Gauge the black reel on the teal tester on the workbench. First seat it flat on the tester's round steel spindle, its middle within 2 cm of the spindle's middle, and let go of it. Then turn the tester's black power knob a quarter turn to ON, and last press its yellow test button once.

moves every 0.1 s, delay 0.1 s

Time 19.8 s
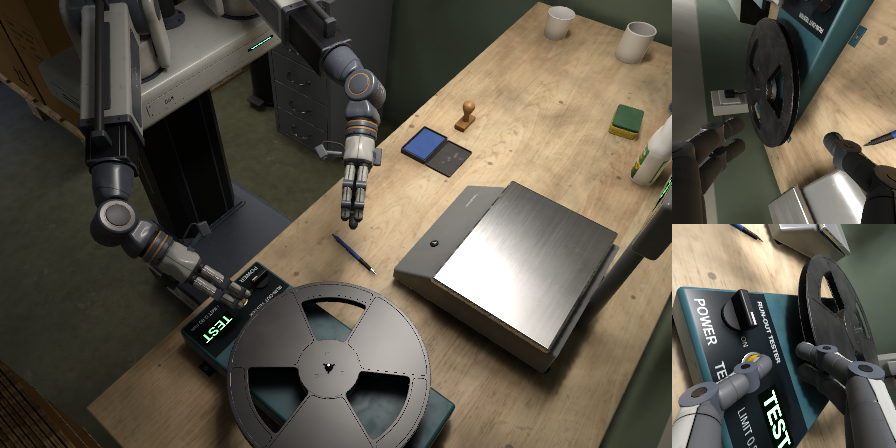C552 R453703369579557478534429439023t500480645i512519646m488520646e401660406 L505683399490550414505587550075t500547645i512455646m488455646e497648472

R500501500m500500501
Rt500495502
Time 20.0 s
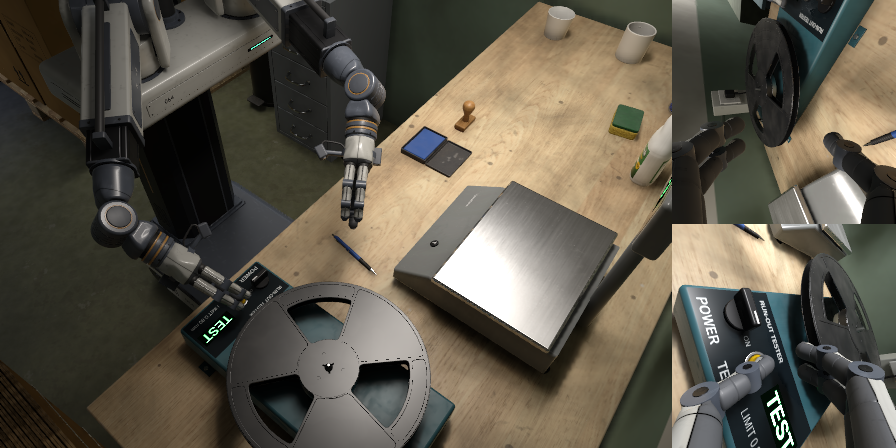C552 R453704370579557478534429438021t500482644i512519646m488520646e401661406 L505683399490550414505587550075t500547645i512455646m488455646e497648472

hold
Rt500493503m500499500
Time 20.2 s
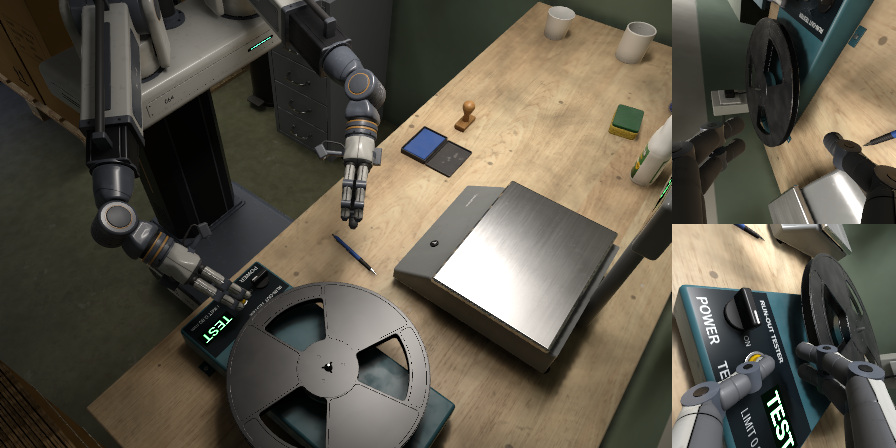C552 R453704370579557478534429438021t500483644i512519646m488521647e400661406 L505683399490550414505587550075t500547645i512455646m488455646e497648472

hold
R500500500t500492503
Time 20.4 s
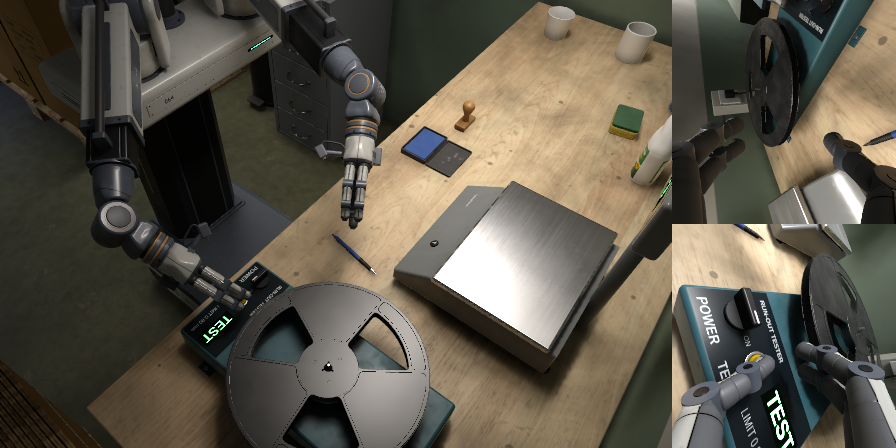C552 R453704370579557478534429438021t500482644i512519646m488521647e400661406 L505683399490550414505587550075t500547645i512455646m488455646e497648472

R500496500t500491503
R499489500500500500500t500488503i500504500m500503500
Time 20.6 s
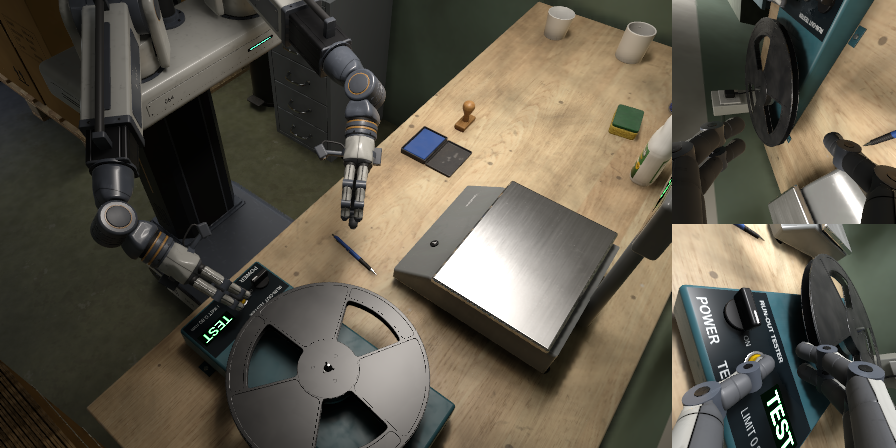C552 R453704370579557478534429438021t500482645i512519646m488520647e400661406 L505683399490550414505587550075t500547645i512455646m488455646e497648472

R495476501501501500500t500478501i500512500m500511500
R488465501503502499500t500476499i500514500m500514500
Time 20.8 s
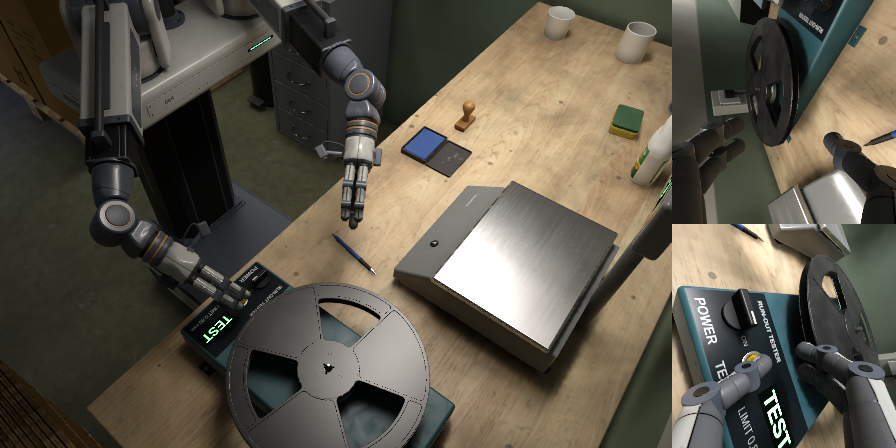C552 R453702369579557478534429438025t500478646i512520647m488520647e400659406 L505683398490550414505587550075t500547645i512455646m488455646e497648472

R478457500506504498500t500488499
R470456499509506497500t500500499
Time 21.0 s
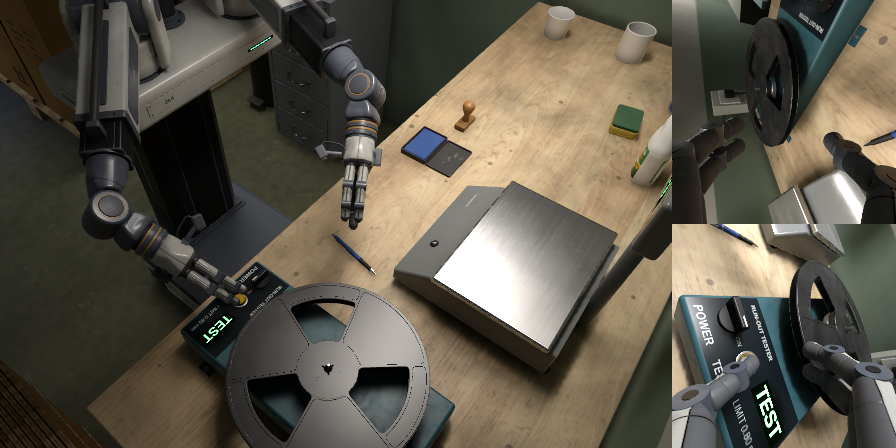C552 R451696369579558478533430437048t500463647i512528647m488528647e399654407 L505683398490550414505587550075t500547645i512455646m488455646e497648472

R468463500510508497500t500506500
R473473500511508497500
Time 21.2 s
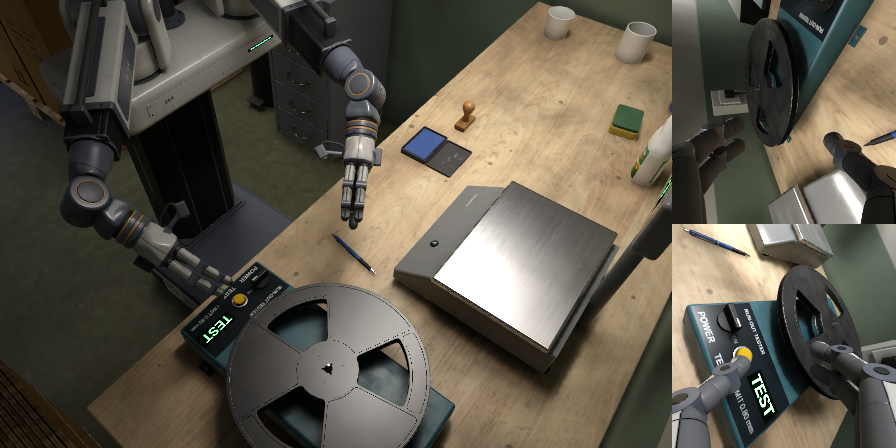C552 R445687369579558478529434431057t500459646i512533647m488533647e394647407 L505683398490550414505587550075t500547645i512455646m488455646e497648472

R481484500508506497500t500503500
R489491500505504498500
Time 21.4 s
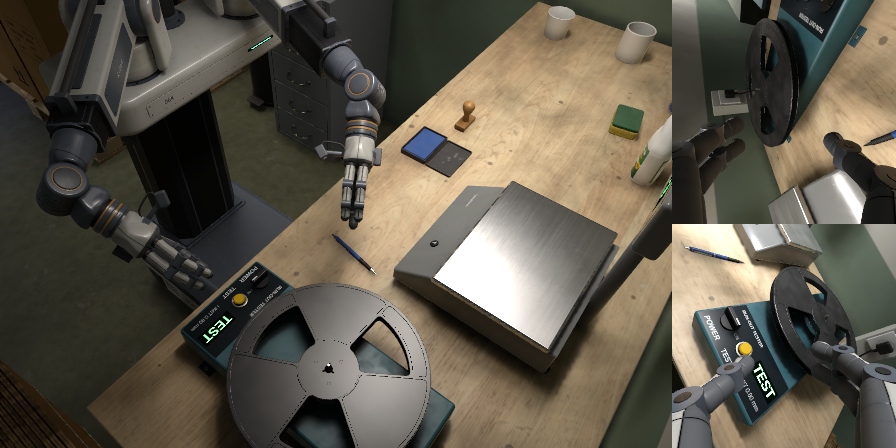C552 R440681369579558478524439425054t500463646i512534647m488534647e390643407 L505683399490550414505587550075t500547645i512455646m488455646e497648472

R495496501
hold
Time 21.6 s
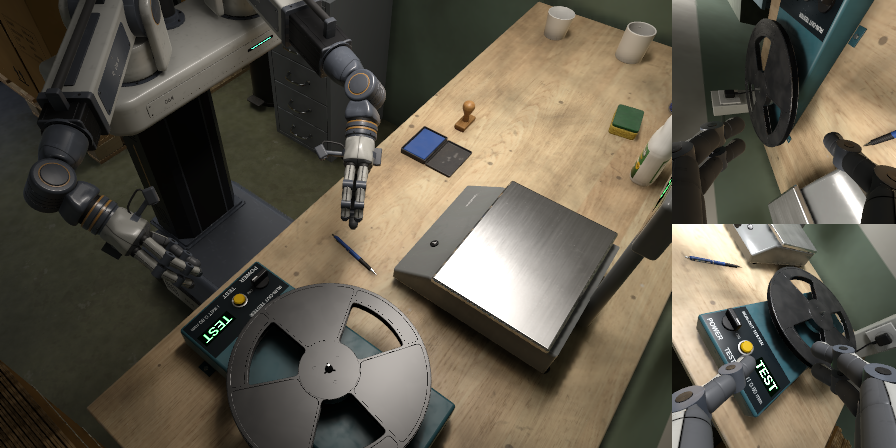C552 R437680369579557478521441422053t500464646i512534647m488534647e388641407 L505683398490550414505587550075t500547645i512455646m488455646e497648472

R500499500500500500500
hold
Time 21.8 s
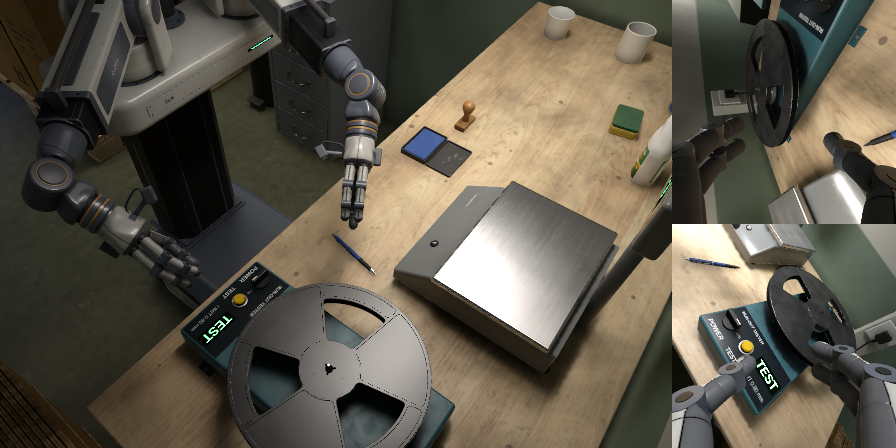C552 R437679369579557478520442421053t500464646i512534647m488534647e387641407 L505683398490550414505587550075t500547645i512455646m488455646e497648472

hold
hold
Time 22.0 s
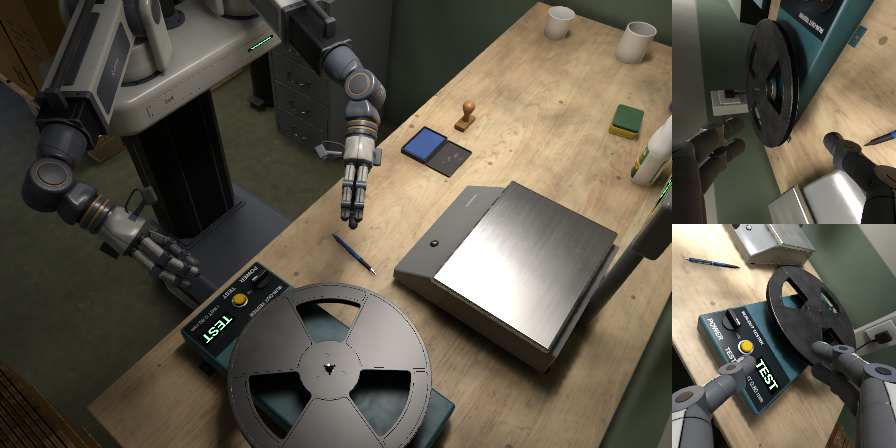C552 R437679368579557478520442421053t500464646i512534647m488534647e387641407 L505683398490550414505587550075t500547645i512455646m488455646e497648472

hold
R500499502
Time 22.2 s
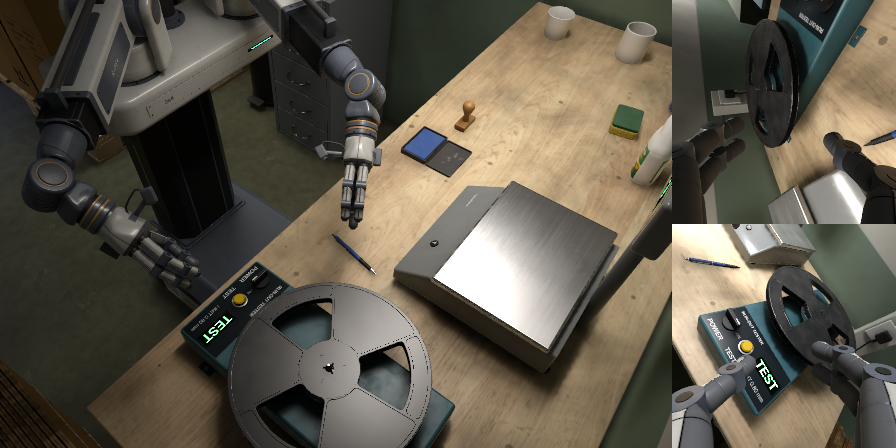C552 R437679368579557478520442421053t500464646i512534647m488534647e387641407 L505683398490550414505587550075t500547645i512455646m488455646e497648472

hold
hold
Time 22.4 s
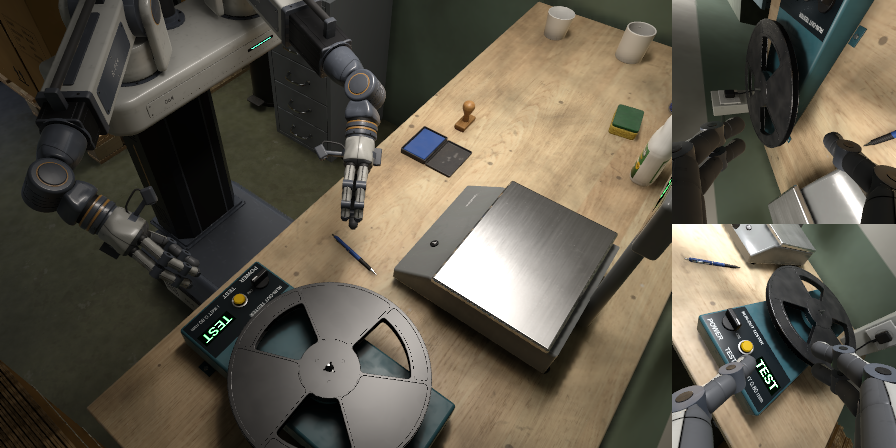C552 R437679369579557478520442421053t500464646i512534647m488534647e387641407 L505683398490550414505587550075t500547645i512455646m488455646e497648472

hold
hold
